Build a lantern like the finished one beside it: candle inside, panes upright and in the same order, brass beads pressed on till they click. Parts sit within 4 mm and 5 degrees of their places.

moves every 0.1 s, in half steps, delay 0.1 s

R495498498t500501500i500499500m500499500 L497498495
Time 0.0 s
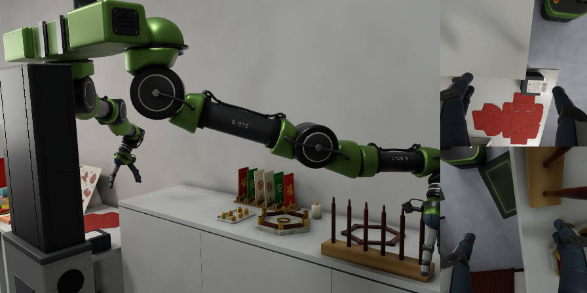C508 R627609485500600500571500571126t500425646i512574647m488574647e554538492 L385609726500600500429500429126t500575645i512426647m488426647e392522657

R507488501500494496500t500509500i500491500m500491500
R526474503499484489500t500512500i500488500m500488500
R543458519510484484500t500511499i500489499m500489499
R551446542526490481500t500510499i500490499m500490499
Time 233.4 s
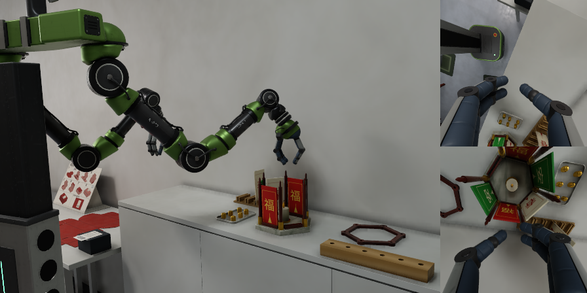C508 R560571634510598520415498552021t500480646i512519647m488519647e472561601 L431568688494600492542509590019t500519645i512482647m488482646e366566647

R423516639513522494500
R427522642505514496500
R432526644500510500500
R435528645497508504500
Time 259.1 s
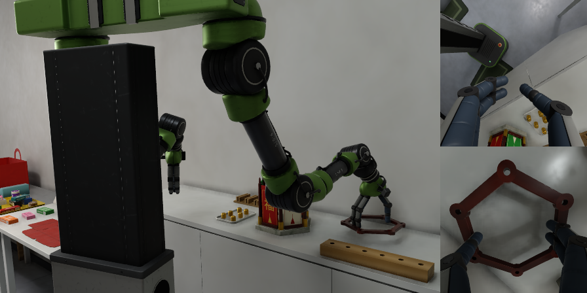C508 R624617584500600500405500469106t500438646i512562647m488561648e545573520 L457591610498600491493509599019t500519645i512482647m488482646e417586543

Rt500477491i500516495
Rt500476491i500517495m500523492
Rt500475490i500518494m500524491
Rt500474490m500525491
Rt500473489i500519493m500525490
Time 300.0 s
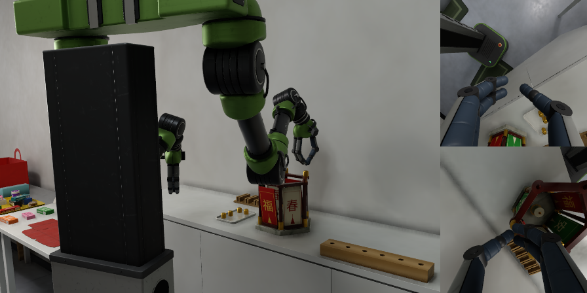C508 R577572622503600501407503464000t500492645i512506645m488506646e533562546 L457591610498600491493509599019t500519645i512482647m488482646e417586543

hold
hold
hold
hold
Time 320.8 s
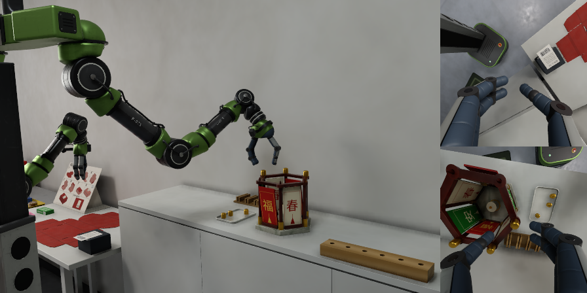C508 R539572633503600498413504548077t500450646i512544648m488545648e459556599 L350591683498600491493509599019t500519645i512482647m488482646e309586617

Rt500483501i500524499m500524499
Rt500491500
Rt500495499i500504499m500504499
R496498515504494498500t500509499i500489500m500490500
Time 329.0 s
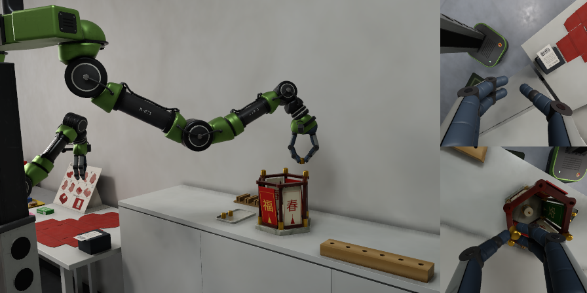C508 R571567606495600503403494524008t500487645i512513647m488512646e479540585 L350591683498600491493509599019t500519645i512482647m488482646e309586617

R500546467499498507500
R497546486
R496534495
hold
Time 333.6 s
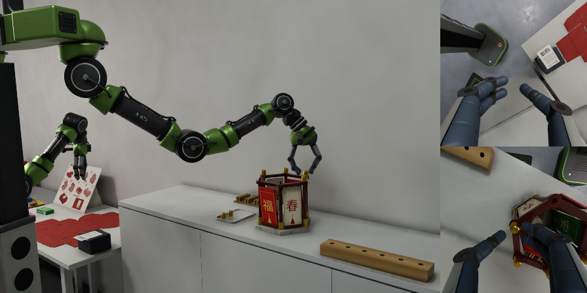C508 R571575601503600499403503524024t500479645i512521647m488520646e474548582 L350591683498600491493509599019t500519645i512482647m488482646e309586617

hold
hold
Rt500504500
hold
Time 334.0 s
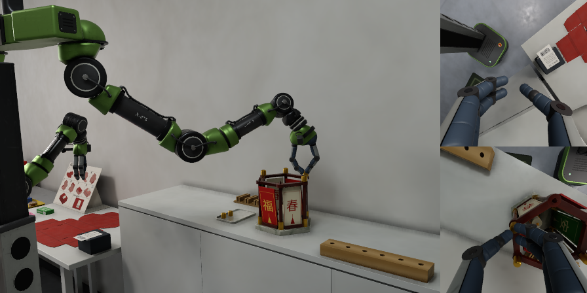C508 R571575601503600499403503524000t500492645i512507645m488507645e474548582 L350591683498600491493509599019t500519645i512482647m488482646e309586617

hold
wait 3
R496508497
R496518497
R499528498
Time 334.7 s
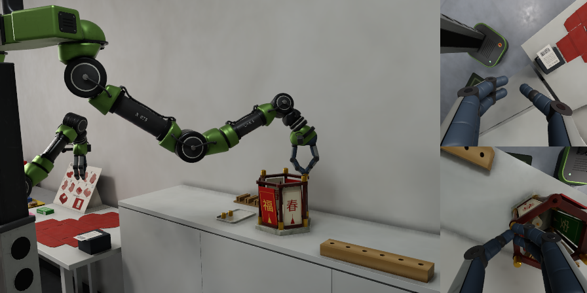C508 R571576601503600499403503524000t500492645i512506645m488506645e474548582 L350591683498600491493509599019t500519645i512482647m488482646e309586617

R499528498
R500532500i500501501m500501501
R499540498i500503502m500502502
R499540498t500502499i500505504m500503503
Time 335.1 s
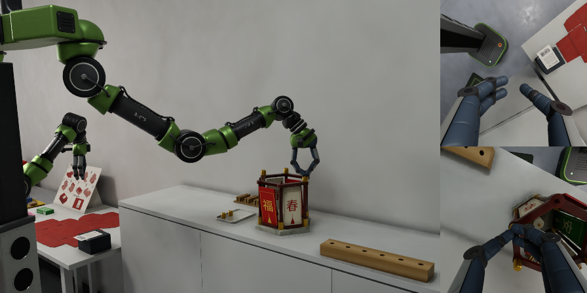C508 R572578601504600499403504524000t500491645i512504644m488505644e474548582 L349591683499600491493509599019t500519645i512482647m488482646e309586617

R499540498t500503499i500507505m500505504
Rt500504499i500509506m500507505
Rt500505499i500512507m500509506
hold
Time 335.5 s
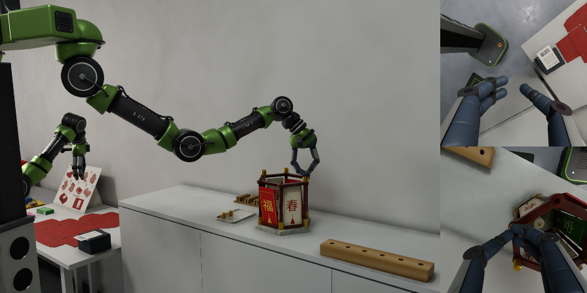C508 R572578601505600499403505524000t500491645i512504645m488504645e474548582 L349591683499600491493509599019t500519645i512482647m488482646e309586617

hold
R496526495
R493510495
R494494496t500500499i500503500m500502500
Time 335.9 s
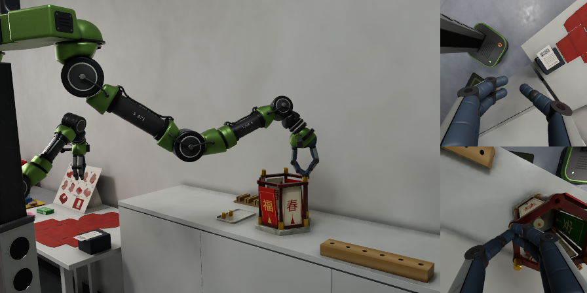C508 R571577601505600499403505524000t500493645i512505646m488505646e474548582 L349591683499600491493509599019t500519645i512482647m488482646e309586617

R496482495t500498500i500503499m500503498
R496468497i500503497m500503496
R496456495
R492462497i500499500m500500501
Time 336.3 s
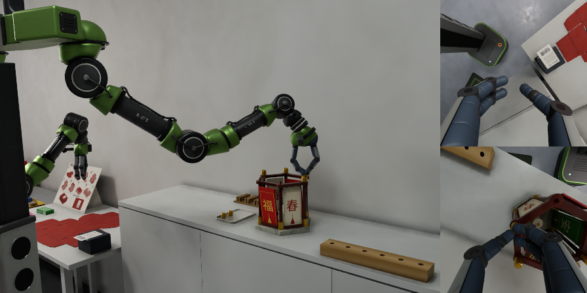C508 R572574601503600499403503524000t500492645i512508644m488508643e474548582 L351591683498600491493509599019t500519645i512482647m488482646e309586617

R492476497m500499502
Rm500498502
Ri500499501
hold
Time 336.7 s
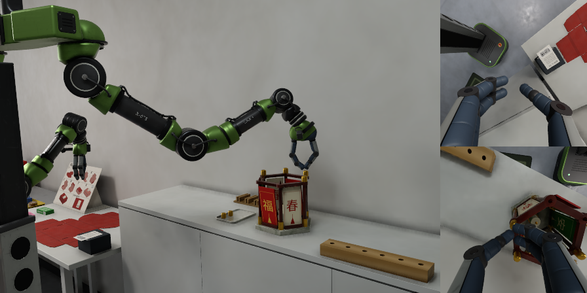C508 R571571600503600499403503524000t500492645i512507645m488507645e475547582 L350590683498600491493509599019t500519645i512482647m488482646e309586617

hold
hold
hold
hold
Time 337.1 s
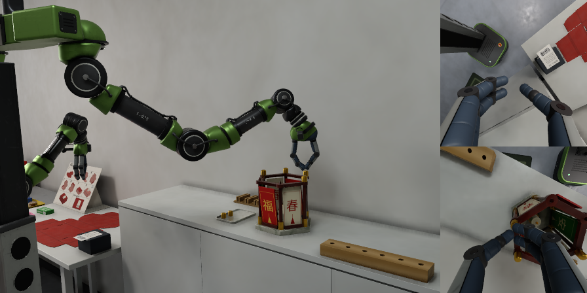C508 R571572600503600499403503524000t500492645i512506646m488506645e475547582 L350591683498600491493509599019t500519645i512482647m488482646e309586617

hold
Rt500490501i500511501m500511501
Rt500483501i500513501m500513501
Rt500479501i500525501m500519501
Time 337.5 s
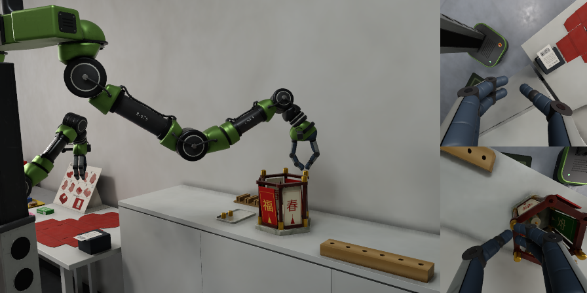C508 R571572600503600499403503524013t500484646i512514646m488514646e475547582 L350591683498600491493509599019t500519645i512482647m488482646e309586617

Rt500477500i500528500m500522501
Rt500474500i500524501m500527501
Rt500474500i500527500m500532500
Rt500472499i500525499m500533499
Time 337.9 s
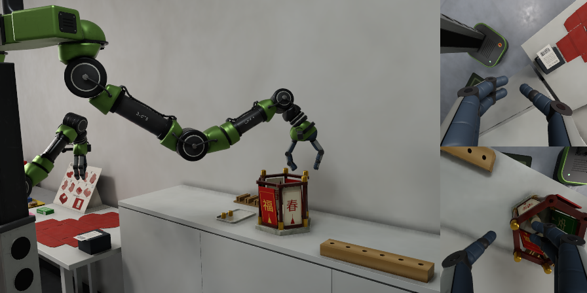C508 R571572600503600499403503524074t500453646i512545648m488544648e475547582 L350591683498600491493509599019t500519645i512482647m488482646e309586617

Rt500472499i500525500m500525500
hold
Rm500507499
R495496503t500501500i500498499m500499499
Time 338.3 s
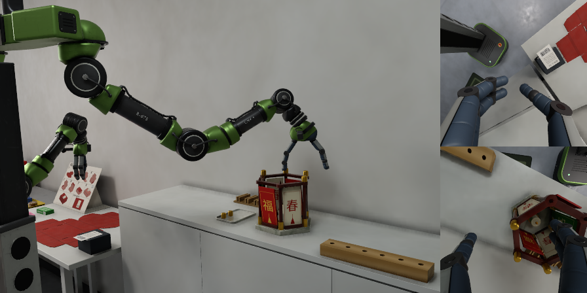C508 R571572600503600499403503524126t500426645i512570648m488569648e475547582 L350591683498600491493509599019t500519645i512482647m488482646e309586617

R485490523503502496500t500512500i500491499m500491499
R470484548506504495500t500512500i500491499m500490499
R452478583510506493500t500511499i500490499m500489499
R434474612512508492500t500511500i500489500m500489500
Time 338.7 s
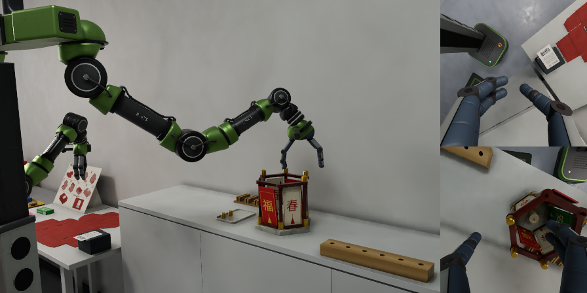C508 R568570607505600502403504526103t500438646i512559647m488558647e473549584 L350591683498600491493509599019t500519645i512482647m488482646e309586617

R418478629514508491500t500512500i500489500m500488500
R407488634514506491500t500512500i500488500m500487500
R399502631513502494500t500511500i500488500m500488500
R394518625511498495500t500512500i500488500m500488500
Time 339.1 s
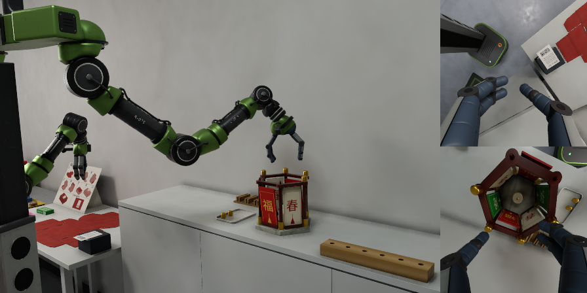C508 R557568626510599508405507529077t500451646i512546647m488545646e467552591 L350591683498600491493509599019t500519645i512482647m488482646e309586617

R390542613506494499500t500512500i500488500m500488500
R389564596502494504500t500512500i500488500m500488500
R386588573498498510500t500512500i500488500m500488500
R388604550497504512500t500512500i500488500m500489500
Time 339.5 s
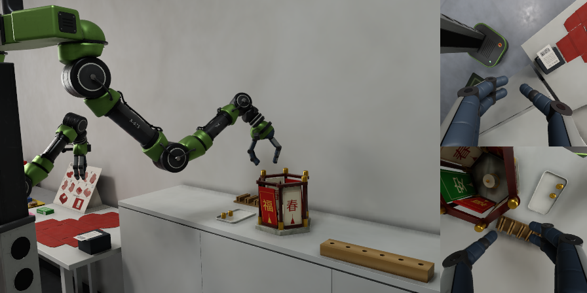C508 R538577646509599511404506527045t500467646i512530647m488529647e453561598 L350591683498600491493509599019t500519645i512482647m488482646e309586617

R390618529496518515500t500505499i500496499m500496499
R391624513495530518500t500519494i500485496m500485496
R394626502494542521500t500504499i500497499m500498499
R397622494494550521500t500517494i500487496m500487496
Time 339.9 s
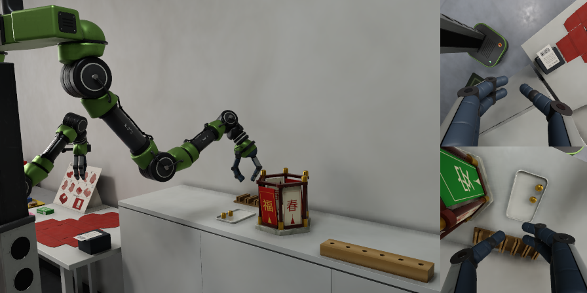C508 R520597650501600508408498540018t500482643i512518645m488518644e442568597 L350591683498600491493509599019t500519645i512482647m488482646e309586617

R413604491493548517500t500494503i500504502m500504502
R431580491493540512500
R456548492495526507500
hold
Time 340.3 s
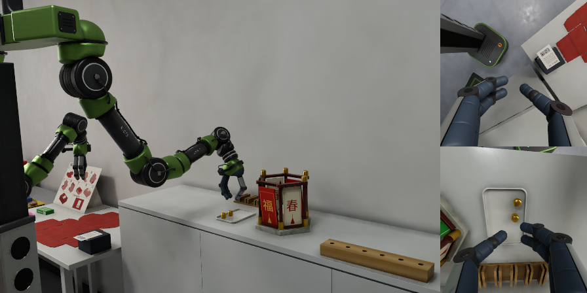C508 R508612649495600505421493561026t500478645i512521646m488520646e437572596 L350591683498600491493509599019t500519645i512482647m488482646e309586617

Rt500499500
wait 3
R497498499
hold
hold
R499518498
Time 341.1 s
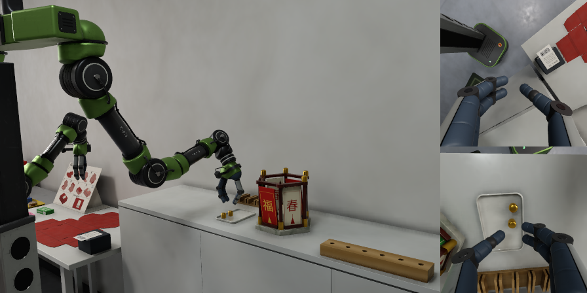C508 R507613649494600505422493562027t500477645i512522647m488521646e437572596 L350591683498600491493509599019t500519645i512482647m488482646e309586617

R502536499501500502500
R502550499
R500550500
R499544498
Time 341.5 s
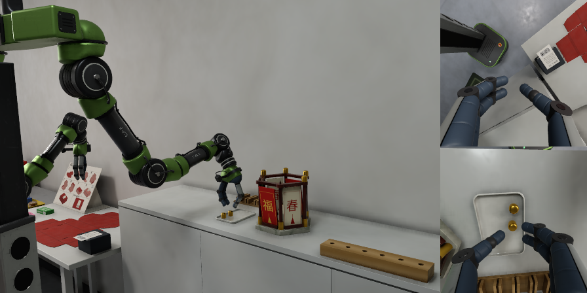C508 R507618649493600505422492562027t500477645i512522647m488521646e437572596 L350591683498600491493509599019t500519645i512482647m488482646e309586617

R498534496
R498520496
hold
R497502499500500500500
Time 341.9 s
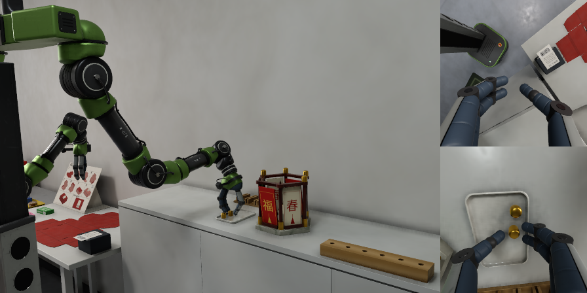C508 R507624648493600505422492562027t500477645i512522647m488521646e436572595 L350591683498600491493509599019t500519645i512482647m488482646e309586617

hold
hold
hold
Rt500505500i500495500m500496500
hold
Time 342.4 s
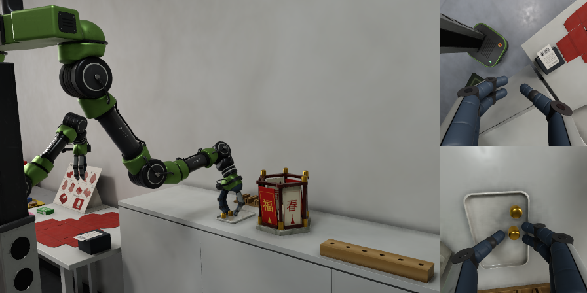C508 R507624649493600505422492562026t500478645i512521647m488521646e437572595 L350591683498600491493509599019t500519645i512482647m488482646e309586617

Rt500505500i500495500m500495500
Rt500505500i500495500m500495500
Rt500505500i500495500m500495500
Rt500505500i500495500m500495500
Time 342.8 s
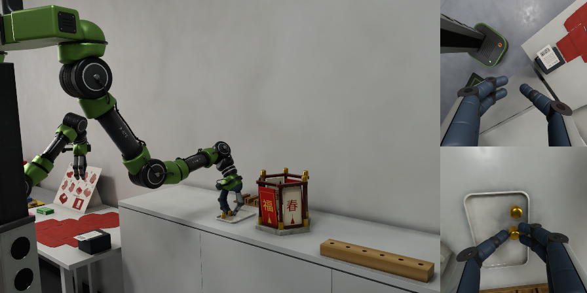C508 R507624649493600505422492562013t500484645i512515647m488515646e437572595 L350591683498600491493509599019t500519645i512482647m488482646e309586617

Rt500501500i500495500m500495500
Rt500501500i500498500m500499500
Rt500506497i500495498m500497498
Rt500512495i500493496m500494497
Rt500514494i500490496m500491496
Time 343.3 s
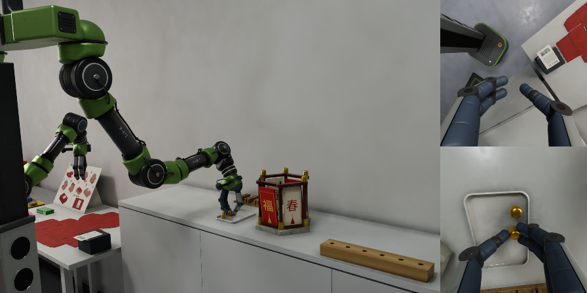C508 R507624649493600505422492562010t500486645i512513647m488513646e437572595 L350591683498600491493509599019t500519645i512482647m488482646e309586617

hold
Ri500490496
hold
R497490499
R497478499
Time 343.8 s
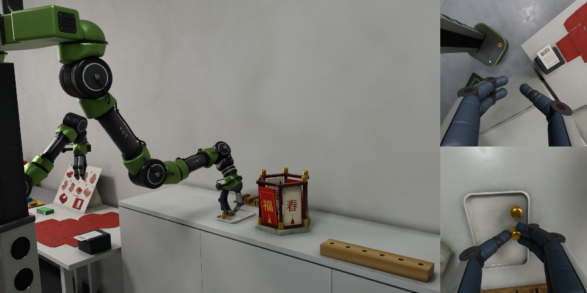C508 R507624649493600505422492562008t500487645i512513647m488513646e437572595 L350591683498600491493509599019t500519645i512482647m488482646e309586617

R497462499
R499448498
R499450498
R499464498
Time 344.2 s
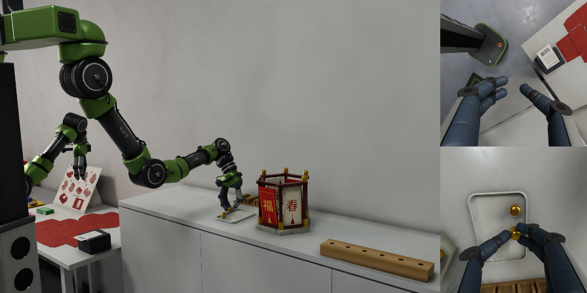C508 R507619649493600505422492562008t500487645i512513647m488513646e437572596 L350591683498600491493509599019t500519645i512482647m488482646e309586617

hold
hold
hold
hold
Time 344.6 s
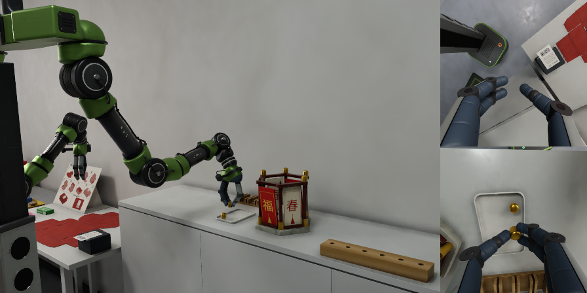C508 R507616649493600505422492562008t500487645i512513647m488513646e437572596 L350591683498600491493509599019t500519645i512482647m488482646e309586617

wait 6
R506476484
R514450469500502500500t500511496
R524418448
R530394434498504501500
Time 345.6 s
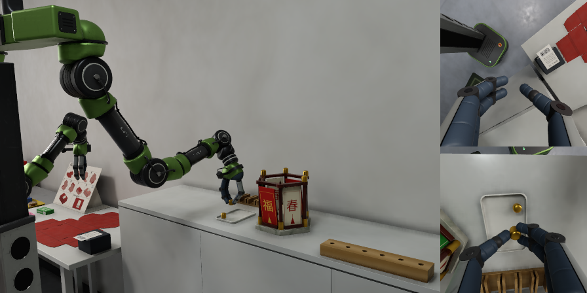C508 R509611646493600505422492563008t500487645i512513647m488512646e438572595 L350591683498600491493509599019t500519645i512482647m488482646e309586617

R537378424
R541372420497500499500
R548372415499494498500
R553374412500486500500
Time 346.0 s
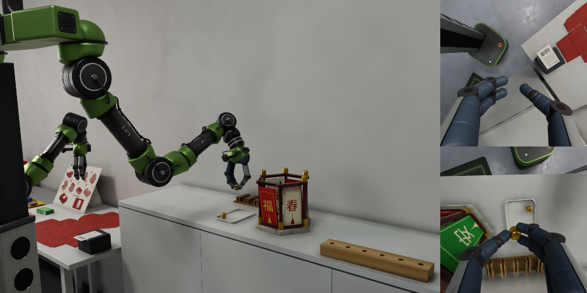C508 R516590632493600504423492563008t500487645i512513647m488512646e444569593 L350591683498600491493509599019t500519645i512482647m488482646e309586617

R562382408500472500500
R569394409498458501500
R571418412498448501500
R567444423500444500500
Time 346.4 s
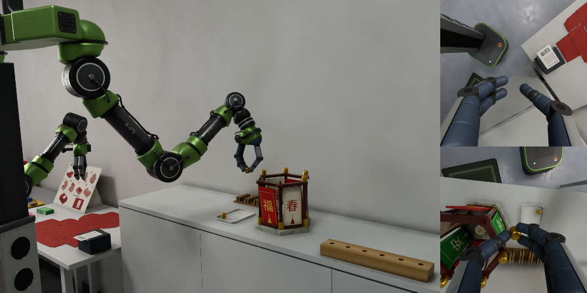C508 R527573618492600503412492547008t500487645i512513647m488512646e454565590 L350591683498600491493509599019t500519645i512482647m488482646e309586617

R550478442503452501500
R532506465503464501500
R514528482501478502500
R504540494
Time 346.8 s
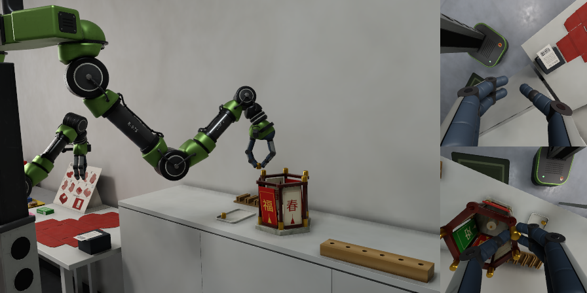C508 R534571611490600502404490526008t500487645i512513647m488512646e458563586 L350591683498600491493509599019t500519645i512482647m488482646e309586617

R498532496
hold
R496504497502500499500
hold
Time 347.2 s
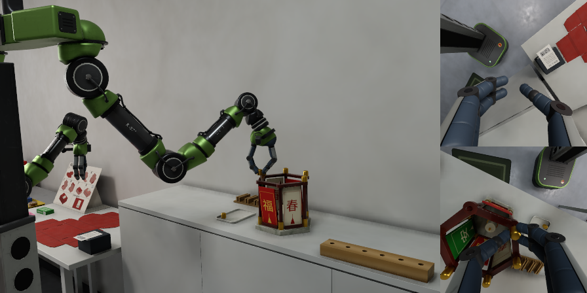C508 R534576610490599501403490523008t500487645i512513647m488512646e456565584 L350591683498600491493509599019t500519645i512482647m488482646e309586617

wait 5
R496498500
hold
hold
R496504500
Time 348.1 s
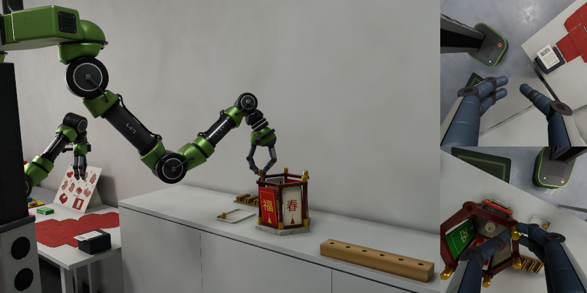C508 R534576610490599502403490523008t500487645i512513647m488512646e456565584 L350591683498600491493509599019t500519645i512482647m488482646e309586617

R496510500
R496516500
R496518500
R496518500
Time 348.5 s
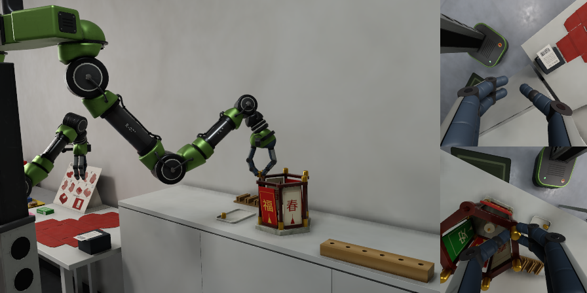C508 R534578610490599502403490523008t500487645i512513647m488512646e455566584 L350591683498600491493509599019t500519645i512482647m488482646e309586617

R497516499
hold
hold
hold
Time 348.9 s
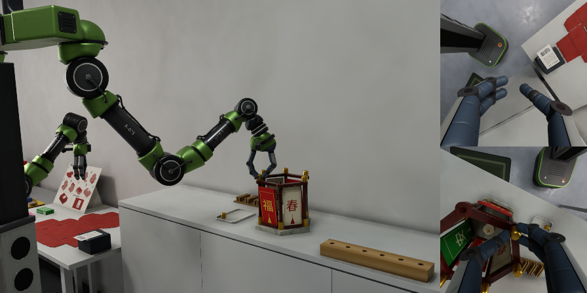C508 R534581611490599502403490523008t500487645i512513647m488512646e454567583 L350591683498600491493509599019t500519645i512482647m488482646e309586617

hold
Rt500505498i500494498m500495498
Rt500499500i500499500m500499500
Rt500499500i500502500m500502500
Rt500498500i500503500m500503500
Rt500497500i500504500m500504500
Rt500494500i500506500m500506500
